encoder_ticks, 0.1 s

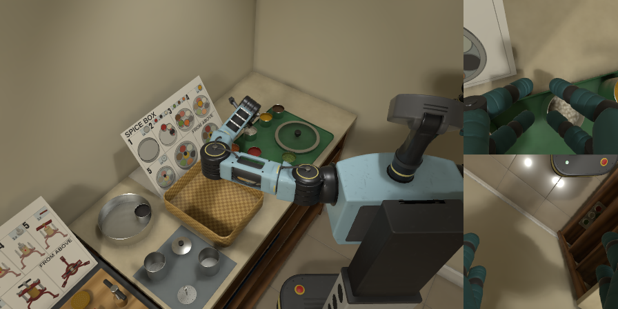R joints 1 111 22 129 120 -94 -46, 333 -298 1079, 0 0 -100, 0 100 0, 112, tips 19 -66 131, 19 66 131, -19 66 131, -19 -66 131. L joints 81 73 -88 100 -118 61 -17, 572 406 919, 51 14 -85, 56 -80 21, 14, tips 19 15 131, 19 -15 131, -19 -14 131, -19 14 131. Torso joints 671. Base. Camera -553 445 1986, 67 0 -74, -1 -100 0
2054,3308,2302,3512,3416,983,1521,112,19,-66,131,19,66,131,-19,66,131,-19,-66,131,2971,2876,1043,3185,709,2745,1853,14,19,15,131,19,-15,131,-19,-14,131,-19,14,131,671,0,0,2048

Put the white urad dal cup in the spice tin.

2056,3306,2301,3513,3417,982,1522,112,19,-66,131,19,66,131,-19,66,131,-19,-66,131,2953,2835,1036,3156,685,2728,1876,14,19,15,131,19,-15,131,-19,-14,131,-19,14,131,671,0,0,2048
